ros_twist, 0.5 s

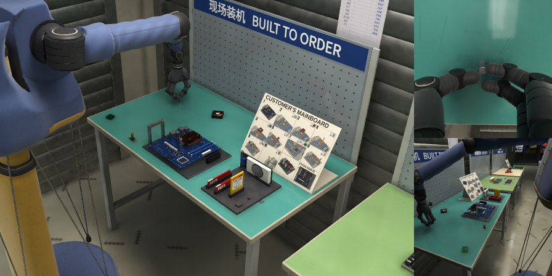R 906 67 21, 0 1 -100, -99 15 0, 4, tips 0 -15 159, 15 13 161, -15 8 159. Base. Camera -777 -1670 1309, 62 56 -54, 67 -74 1

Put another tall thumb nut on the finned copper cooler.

twist: {linear: {x: -0.098, y: -0.157, z: 0.050}, angular: {x: 0.00, y: -0.01, z: 0.98}}
gripper: {position: 0.000}
thumb: {thumb_x: 0.000, thumb_y: 0.000, thumb_z: 0.000}
index: {index_x: 0.000, index_y: 0.000, index_z: 0.000}
middle: {middle_x: 0.000, middle_y: 0.000, middle_z: 0.000}
cmd_vel: {linear: {x: 0.000, y: 0.000}, angular: {z: 0.000}}
